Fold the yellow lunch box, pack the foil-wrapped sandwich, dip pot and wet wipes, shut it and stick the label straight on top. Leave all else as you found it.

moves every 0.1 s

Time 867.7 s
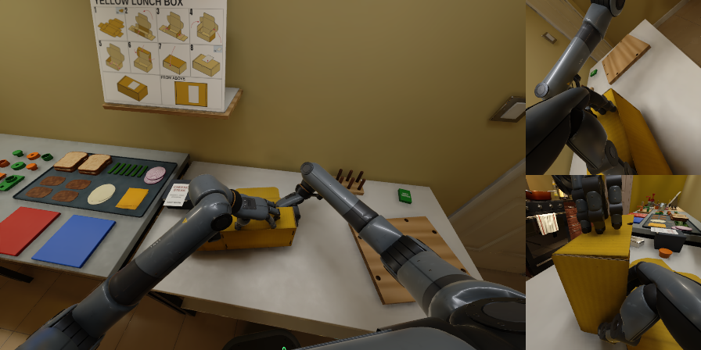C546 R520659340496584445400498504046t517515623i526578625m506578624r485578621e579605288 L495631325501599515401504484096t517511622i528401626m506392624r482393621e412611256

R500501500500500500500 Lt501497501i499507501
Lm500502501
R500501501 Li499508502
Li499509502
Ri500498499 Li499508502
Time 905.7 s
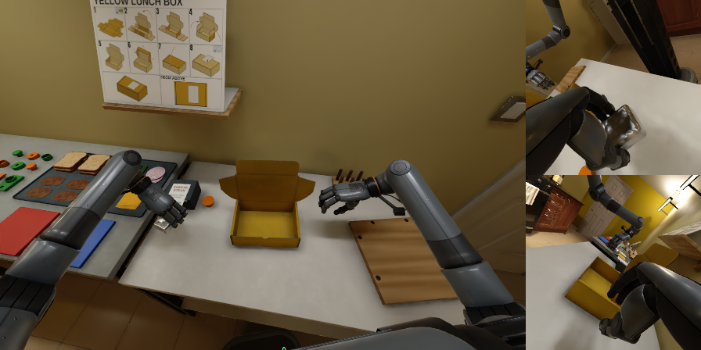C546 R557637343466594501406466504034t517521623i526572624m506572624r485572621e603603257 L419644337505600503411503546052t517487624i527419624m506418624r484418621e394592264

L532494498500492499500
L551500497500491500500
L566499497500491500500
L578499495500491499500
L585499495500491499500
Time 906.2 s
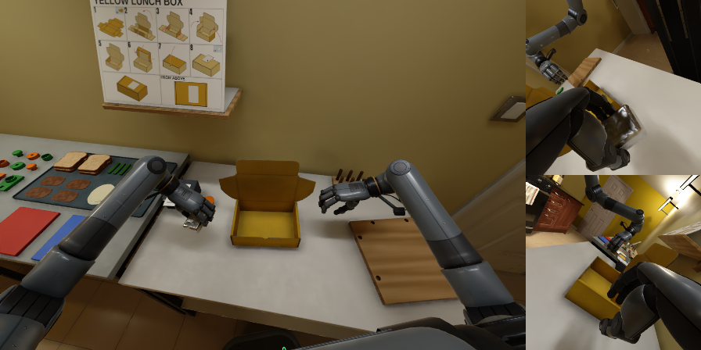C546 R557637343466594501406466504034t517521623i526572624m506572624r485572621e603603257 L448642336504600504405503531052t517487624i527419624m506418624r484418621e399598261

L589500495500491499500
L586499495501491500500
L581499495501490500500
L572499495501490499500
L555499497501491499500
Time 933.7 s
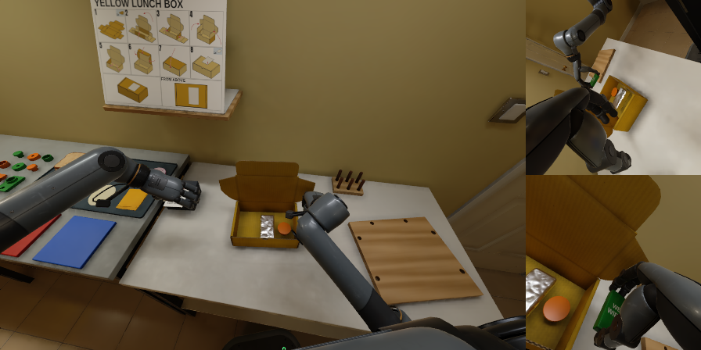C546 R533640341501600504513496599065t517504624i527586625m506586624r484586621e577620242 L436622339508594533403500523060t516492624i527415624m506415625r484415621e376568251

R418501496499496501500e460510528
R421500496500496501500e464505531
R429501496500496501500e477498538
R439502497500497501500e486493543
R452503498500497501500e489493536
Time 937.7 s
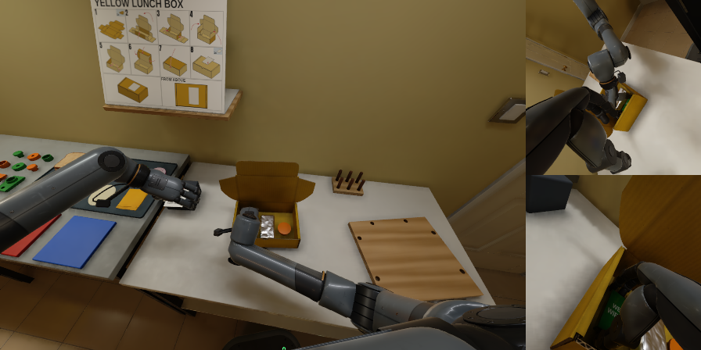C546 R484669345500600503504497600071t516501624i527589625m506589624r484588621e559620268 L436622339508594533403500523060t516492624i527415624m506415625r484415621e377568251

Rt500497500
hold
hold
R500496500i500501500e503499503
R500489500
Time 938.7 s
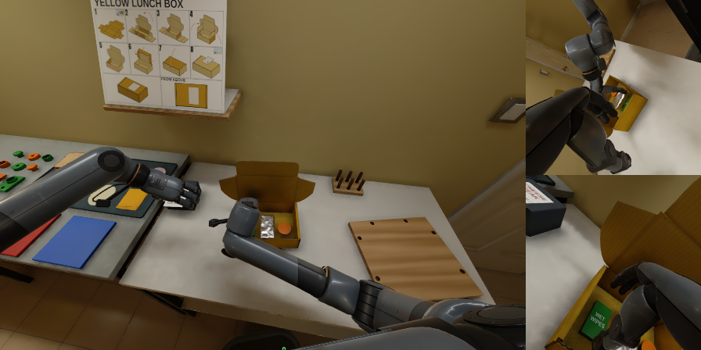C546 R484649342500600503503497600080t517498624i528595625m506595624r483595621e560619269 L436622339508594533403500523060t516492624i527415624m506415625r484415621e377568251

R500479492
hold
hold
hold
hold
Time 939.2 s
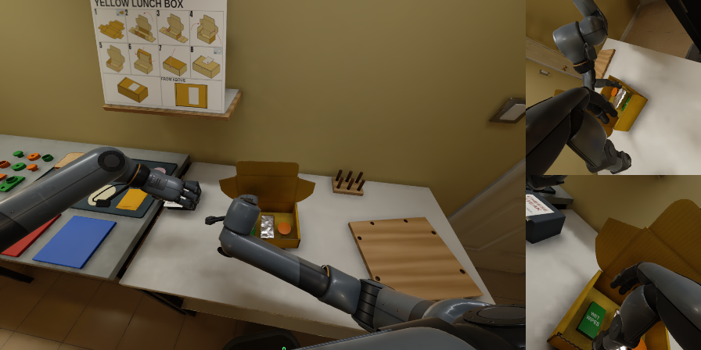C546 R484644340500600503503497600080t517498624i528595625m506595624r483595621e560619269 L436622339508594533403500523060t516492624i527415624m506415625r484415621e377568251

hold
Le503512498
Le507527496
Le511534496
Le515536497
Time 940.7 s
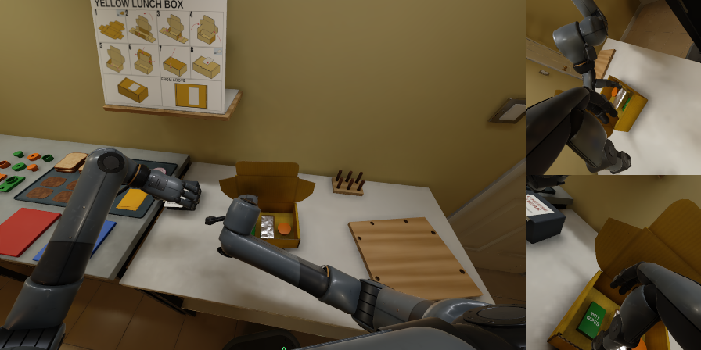C546 R484644340500600503503497600080t517498624i528595625m506595624r483595621e560619269 L436622339508594533403500523060t516492624i527415624m506415625r484415621e401605250

hold
R530500500500487499500t500504500i500497500m500496500r500497500 L511494506500503500500
R559499499501474499500t500505500i499491500m500495500r501491500 L521488513501507500500
R569497499502469500500t500505500i499491500m500495500r500495500 L527486516502509500500
R565495499502469499500t500505500i500496500m500495500r500495500e578467484 L527487515502509499500
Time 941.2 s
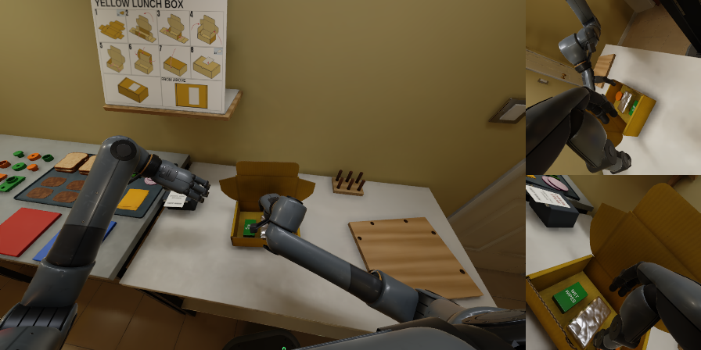C546 R507644340500600505467495594068t517503624i527586625m506590624r484589621e583615263 L444618344512593534406500533060t516492624i527415624m506415625r484415621e402603258

R557494500502470499500t500505500i500498500m500495500r500496500e571456489 L522490513502508499500
R551493501502470499500t500501500i500500499m500499500 L517492513502508499500
R545491502501469498500t500507500i500495500m500499500 L516493512501508498500
R541491503501470498500t500502500i500499500m500499500 L518494512501508498500
R538490504501470499500t500506500i500497500m500497500 L519495512502509499500
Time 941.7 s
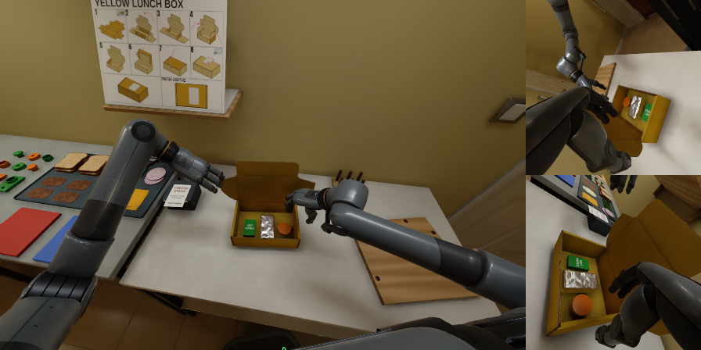C546 R533639341500600508420495560059t517510624i527583625m506586624r484585621e616585261 L455613351520592534412502548060t516492624i527415624m506415625r484415621e407599269

R533489505501470499500t500499500i500502500m500499500e520440515 L517495511502508499500
R527488507501470499500e509457515 L514496510502508499500
R520488508501470498500i500502500 L512497510502508499500
R513487508502470498500 L512498509502508499500
R507486508503470499500 L512499508502509499500
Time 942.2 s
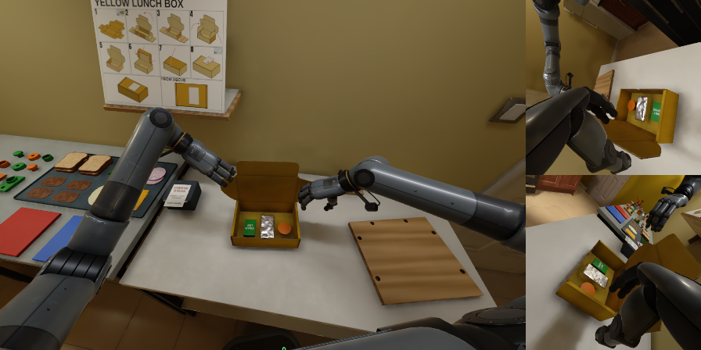C546 R545632344497599512400496506060t517509624i527585625m506585624r484585621e621565269 L464612357527590533421501561060t516492624i527415624m506415625r484415621e413595278

R502481510506471501500 L511499508502509499500
R497475514511472503500 L510499508501508499500
R494470518513472504500 L509500507501508499500
R491467522513473504500 L507500506502508499500e504490510
R489469523514473504500 L506503506e500491507
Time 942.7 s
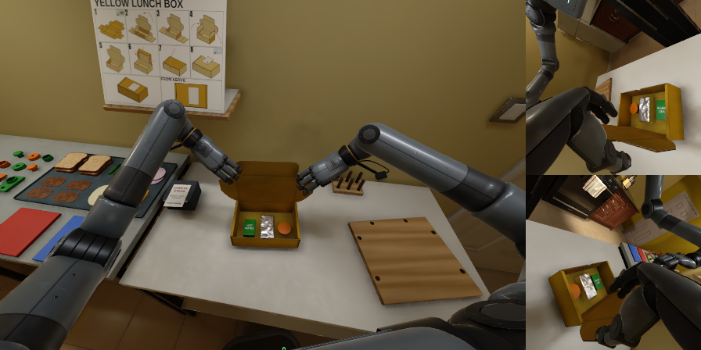C546 R541616354480594528412495453060t517509624i527585625m506585624r484585621e616569278 L469611361534589531431501573060t516492624i527415624m506415625r484415621e417590284

R488477522513474504500 L505507506e500494504
R488496520510481503500 L504512505e502498502
R488513516506488501500 L504514504
R493513508503495500500 L503510501500501500500
R498505502
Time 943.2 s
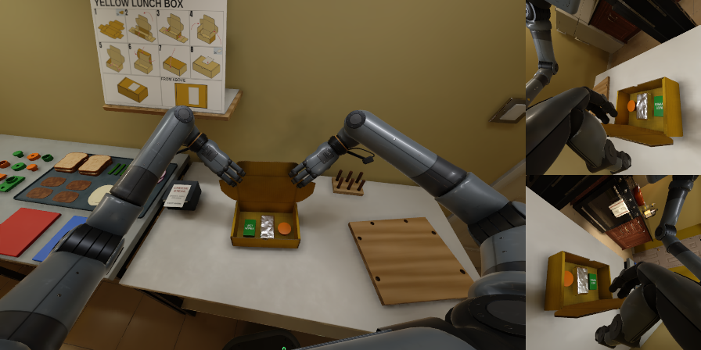C546 R536616362469589533427500432060t517509624i527585625m506585624r484585621e607574288 L471617363534589531432501573060t516492624i527415624m506415625r484415621e418589285

hold
R500499499500500500500 L500499499
hold
hold
hold
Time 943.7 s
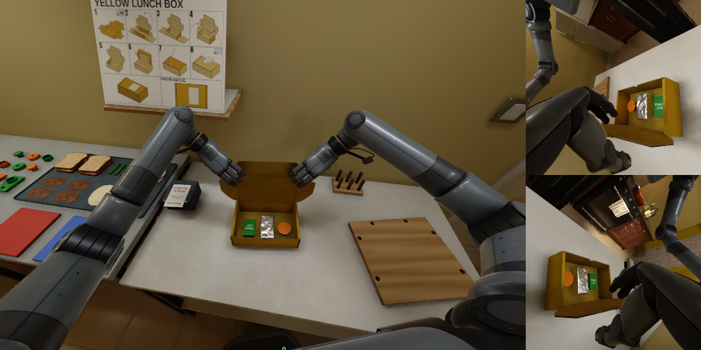C546 R536616362469589533427500432060t517509624i527585625m506585624r484585621e607575288 L471617363534589531432501573060t516492624i527415624m506415625r484415621e418589286

hold
L500499499
L500498499
hold
L500500500
hold
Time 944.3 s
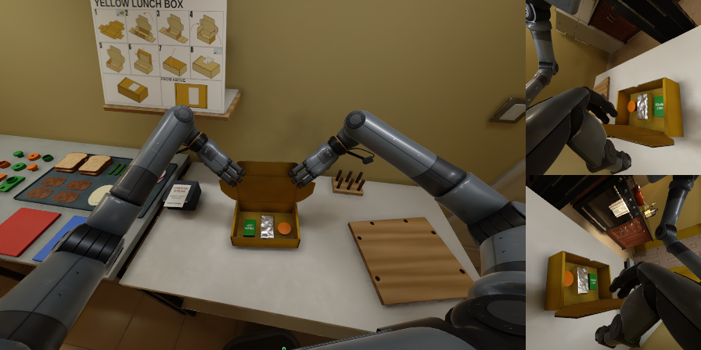C546 R536616362469589533427500432060t517509624i527585625m506585624r484585621e607575288 L471617363534589531432501573060t516492624i527415624m506415625r484415621e418589286

hold
R499516498t500505500i500495500m500495500r500495500 L499518499t500495500i499505500m500505500r500505500
R498530495500501500500 L498534499500499500500
R497525494499504500500t500505500i500495500m500495500r500495500 L499528499499496500500i499505500m500505500r500505500
R497512493499509500500t500504500i500495500m500495500r500495500 L501514497499492501500t500496500i500505500m500506500r500505500
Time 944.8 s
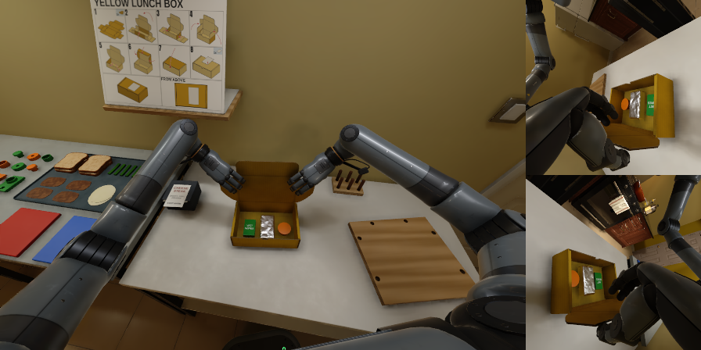C546 R535626360470589533424499435050t517514624i527580625m506580625r484580621e607578286 L471627362533589531429501570050t516487624i527420624m506421625r484420621e418592283

R497503491499514499500t499504500i500495500m500495500r500495500 L502504493499486501500t500496500i500505500m500506500r500505500
R496499488499518499500t500499500i500495500m500495500r500495500 L503499489499482501500t500496500i500505500m500506500r500501500
R494498488499520499500i500495500m500495500r500495500 L504498488499480501500t501501500i500505500m500506500
R494498491499520499500i500495500m500495500r500500499e512491486 L505499489499480501500t501502500i500504500m500506500
R494498494499516499500i500495500m500495500r500501500e509490491 L505499491499483501500i500504500m500506500
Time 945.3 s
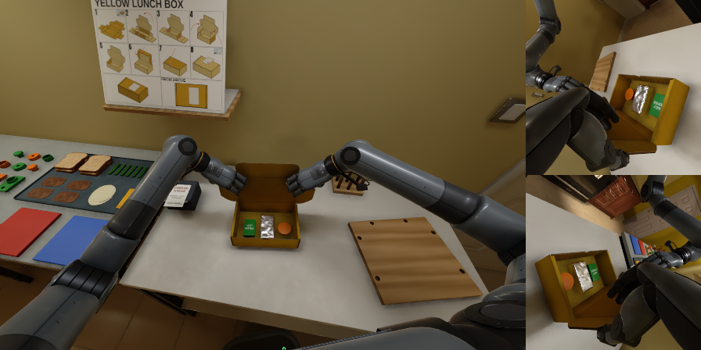C546 R533626356485591539407500464044t516512624i526572625m506572624r485576621e614575278 L472627358518591538409501542042t515488624i526428624m506431625r485422621e414600273

R494498494498513500500i500495500m500495500 L506499493499486501500i500504500m500506499
R494498495498512500500i500495500m500495500 L506499495498488501500i500504500m500506499r500499500
R494499495498512499500i500495500m500495500 L506499495498489500500i500504500m500506500
R494499496498512499500i500495500m500495500 L506499496498489500500i500504500
R494499497498511500500i500495500m500495500 L506499497498489501500i500504500m500505500
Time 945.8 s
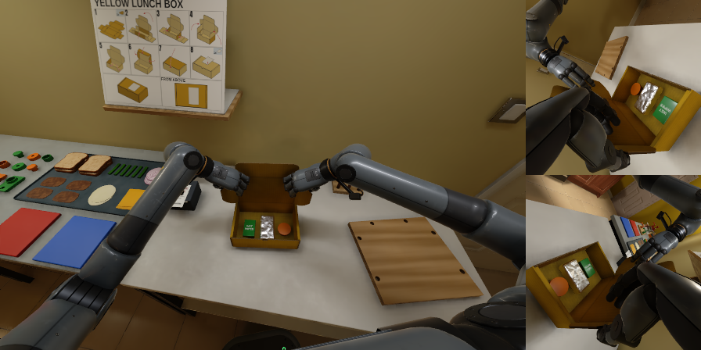C546 R530625353495592538401500486037t516511624i525564625m506564625r485575621e616573276 L475627355509592537402500521036t516490624i525434624m506439625r485423621e414605268

R494499498498510500500i500495500m500495500 L506499498498490501500i500504500m500505500
R494499499498510499500i500495500m500495500 L506499498498490501500i500504500m500505500
R495498500497509499500i499495500m500495500 L505499499498490501500i500504500m500505500
R496498500497509500500i499495500m500495500 L504499500497491500500i500505500m500505500
R497499500497508500500i499494500m500495500 L503499500497492500500i500505500m500504500
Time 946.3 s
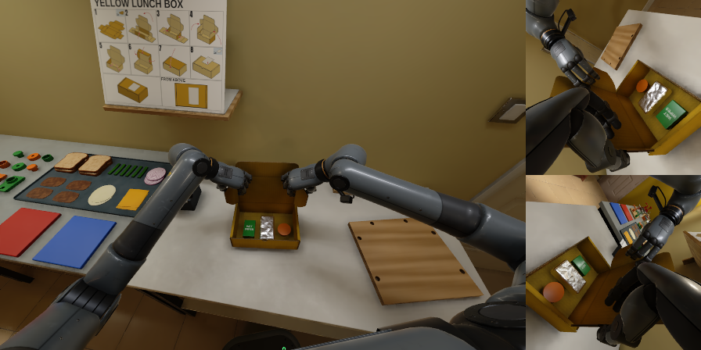C546 R528625353501594533400500504029t516511624i524556625m506556625r485575621e615575276 L477627354501594533400500504029t515489624i525440625m506447625r485423621e416606266

R498500500496507500500i499494500m500495500 L502500500496493500500i500505500
R499499500496507500500t501511499i500497498m500499499r500499500 L501500500496493500500i500505500
R500500500496507500500t502523497i499492496m500497498r500497499 L500500500496493500500i500505500
R500500500497505500500t504533493i499488493m500495496r500496499 Lt501494500i500501500m500501500
Rt504530492i499489494m500494497r500496499 L500500500499498500500t502482498i500505497m500504498r500501500
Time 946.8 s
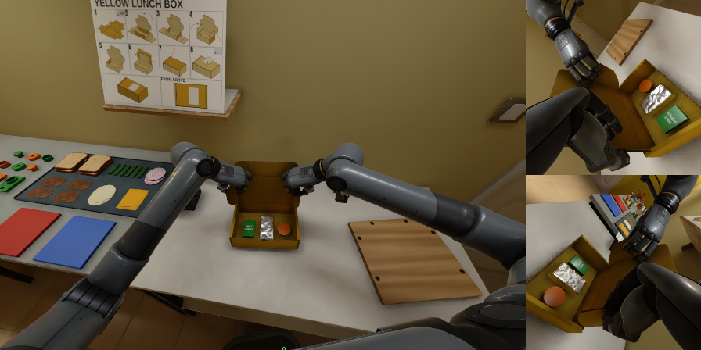C546 R528625353504596527401501514000t517531621i523545621m506550622r485572620e614576277 L477627354498596528400500494023t516488624i524446625m506449625r485422621e417607267

Rt503524492i499489496m500492497r500497500 Lt503471495i499510495m500507497r500503500
Rt502520493i499488496m500493498r500497500 L500500500t504466491i499514493m500508495r500504500
R499499500t502520493i499486495m500492498 Lt502476493i499509496r500504500
Rt503520493m500492498r500498500 Lt502480493i499510497m500510496r500504499
Rt502516495i499491496m500494499 Lt502480493r500504499
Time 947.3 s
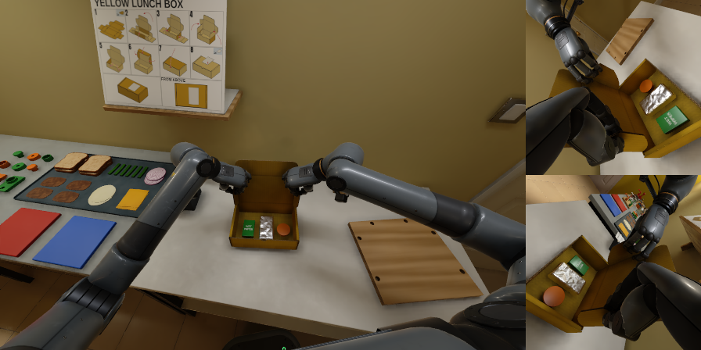C546 R528625353504596527401501514000t516530622i523543622m506546623r485569620e614576277 L477627354498596528400500493000t517469622i523456621m506453623r485427620e417607267

Lt502479493i499512496r500504500
Rr500499500 Lt502476491i499513494
Rt503518494 Lt503474491r500502500
Lt502479494i499508496m500507496r500502500
R500504493506500500500 L499504493506500500500t502482495i499507497m500506496
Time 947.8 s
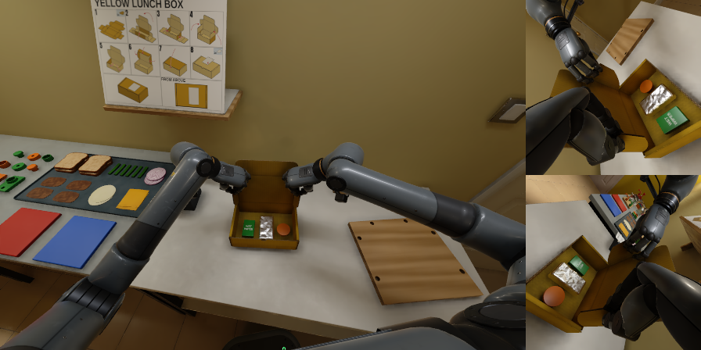C546 R528625353504596528401500514000t516529623i523542622m506546624r486568620e614576277 L477627354498596529400500493000t517470623i523457622m506454624r485431620e417607267

R500509482516500499500 L499509482516500500500t502481494i499508496m500507496r500502500
R499513473523500499500t503520493m500495497r500499500 L499514474523500500500r500502500
R499516472525500499500t504523492i499491495m500494496r500498500 L499517473525500499500t503477492i499509496r500502500
R499518476524500499500t504526491i499490495m500493496r500498500 L500519476524500499500t503474490i499510495m500508495r500503500
R499521479524500499500t504527490i499489494r500498500 L500522479524501499500t504472489m500509494
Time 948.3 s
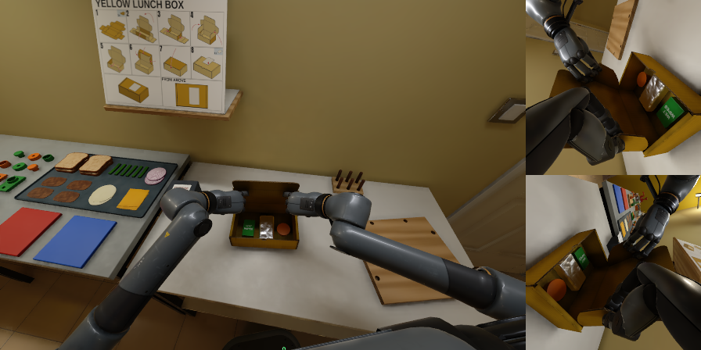C546 R527632342506576565401496513000t516530623i523542622m506546624r486566620e617586255 L477634343499575566400504494000t517470623i523458622m506454624r486435620e413616240

R499523481525500499500t505530489m500492496r500498500 L500525481525501499500i499511494r500503500
R499524482525500499500t505529489i499488493m500492495r500498500 L500526482525500499500r500503500
R499526483525500499500 L500527483525500499500
R500528486525500498500i499486493r500498500 L500529486525500499500t504474490r500503499
R500529489525500498500 L500530488525500499500
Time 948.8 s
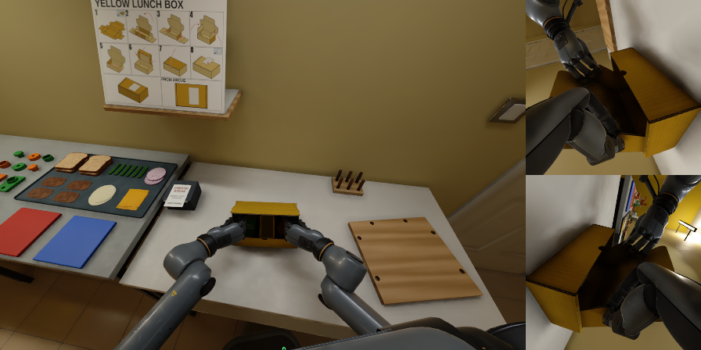C546 R527644334506538592401492510000t517531623i523544623m506547624r486563620e594606216 L477646335500538593400508497000t517470623i523457622m506454624r486439620e413616214

R500531490525500498500 L500531490525500500500
R500524493518501499500t504524491i499488493r500498500 L499523494518500500500
R500511497t504526490i499486493m500491495 L499511497508500500500
Rt504527489r500498500
R501501500500500500500t504524491i499487493r500498500 L500501500t503478492i499511494m500508495
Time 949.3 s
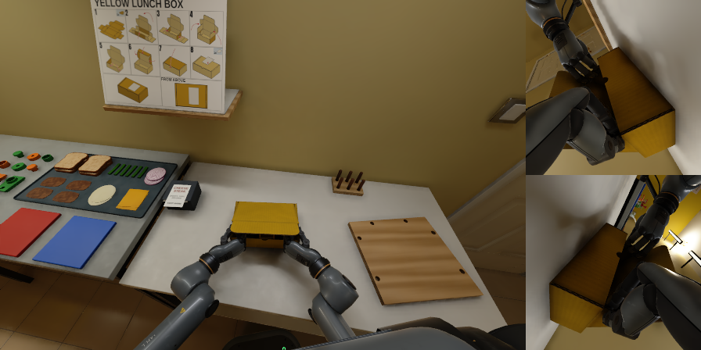C546 R527651332507518598401491509000t517531623i523544623m506547624r486560620e568611203 L476652333500517598400509499000t517470623i523457622m506454624r486440619e413615211

Rt504526490i499486492 Lt502483495i499508496m500507496r500500501
Rt505527489i499485492m500490494r500498499
Rr500498499
Rt503519494i499490495m500493496r500499500 Lt502487496i499507497m500505497
Rt501506499i500497499m500498499r500501501 Lt500496499i500502499m500502499
R500500499t500499500i500501500m500501500r500502501 L500500499t500501500i500499500m500499500r500499500
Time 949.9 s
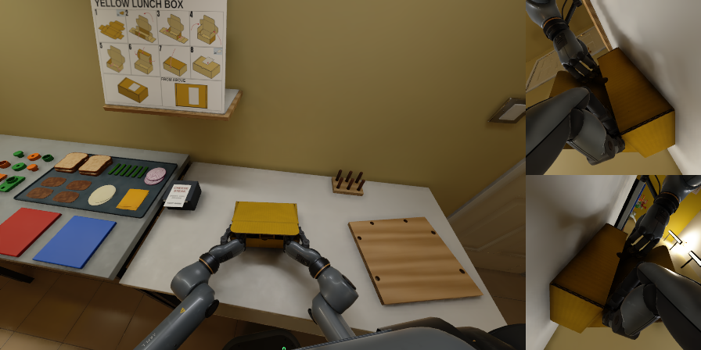C546 R527651332507518598401491509000t516530623i523545623m506547624r486559620e568611203 L476652333500518598400509499000t517471623i523456622m506453624r486440620e413615212

Rt500499500i500502500m500501500r500503500 Lt500501500i500497501m500499500r500498500
Rt500499499i500505501m500502499r500503500 Lt500501499i500497500m500498499r500497500
R501500500t500498500i500504501m500502500r500503500 Lt500502500i500495501m500497500r500497500
Rt500495500i501510500m500508500r499507500 Lt500505500i501489501m500492500r499494500
Ri502519500m500511500 Lt500507500i502478501m500483501r499491500
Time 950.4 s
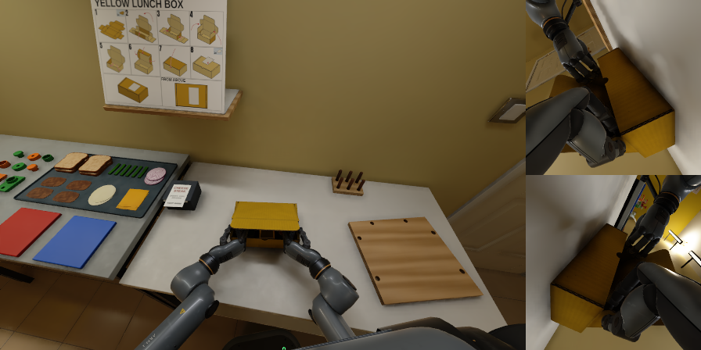C546 R527651331507518598401491509009t516526623i524550624m506553624r486565620e568611203 L476652333500518598400509499010t517475623i524450624m506447624r486434620e413615211

R500500499t500499500m500512500r500503501 L500500499t500504501i502481501r499493500
R499499495t501502501i501510501r500499501 L500499495t500500501r500498500
R498497488t501504501m500504501r500497501 L500498488t500496501r500502501
R498494476499500500500t500505500r500496500 L499495475499500500500t500495500r500503501
R502491468495500500500t500504500 L496491467496500500500t500496500r500504500
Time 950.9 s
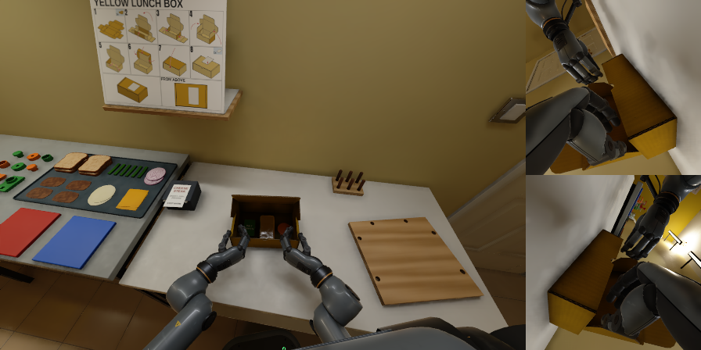C546 R526649323507520598401491509018t517529624i525563624m506563625r486564621e568608197 L476651324500519598400509498024t517474624i525434625m506434625r485431621e412613205

R515486473486500501500r500499500 L484486474486500500500
R527482483478500501500 L473482486478500501500
R521487493483500501500 L479487495482500501500e482486495
R508495499 L492495500
R501500500499500500500
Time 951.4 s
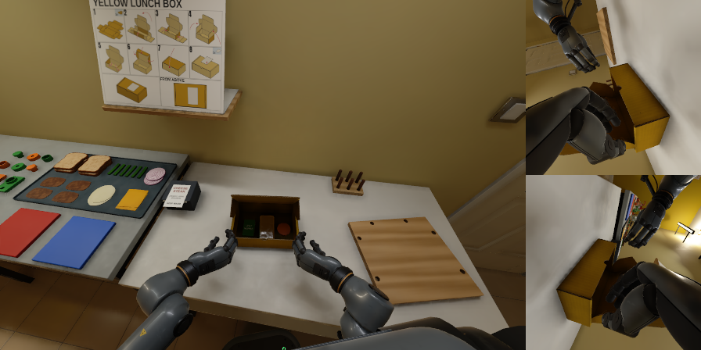C546 R534644316507543590401492511016t517530624i525563624m506563625r486563621e590595195 L467646318500543591400507497022t517473624i525434625m506434625r486434621e404606197

R498499499
hold
R502500502500500500500t500502500m500498500r500498500 L500500501
R521500522496499502500t500505500i500496500m500495500r500495500 L488495509495496499500
R543498548491497504500t500505500m500495500r500495500 L471487518489490497500
